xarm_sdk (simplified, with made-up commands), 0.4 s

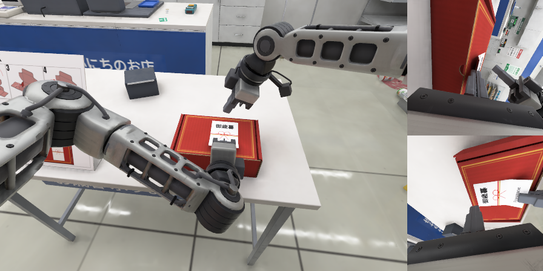R 562 -13 932, 20 34 -92, -98 2 -20, 0. L 457 -6 891, 93 -2 -35, 35 -1 94, 0. Base. Head 6 45. Camera 121 8 1262, 70 7 -71, 10 -99 0
right.set_servo_cartesian([562.2, -12.8, 932.1, -167.5, 19.7, -87.2])
right.set_gripper_position(0)
left.set_servo_cartesian([457.0, -5.7, 891.1, 110.8, 0.1, 88.9])
left.set_gripper_position(1)
base.move(0.0, 0.0, 0.0)
head.move(6.0, 45.1)

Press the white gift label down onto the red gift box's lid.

right.set_servo_cartesian([562.2, -12.7, 920.1, -167.5, 19.7, -87.2])
right.set_gripper_position(1)
left.set_servo_cartesian([456.4, -5.5, 890.8, 111.1, 0.2, 89.0])
left.set_gripper_position(4)
base.move(-0.1, 0.0, 0.0)
head.move(5.9, 45.1)
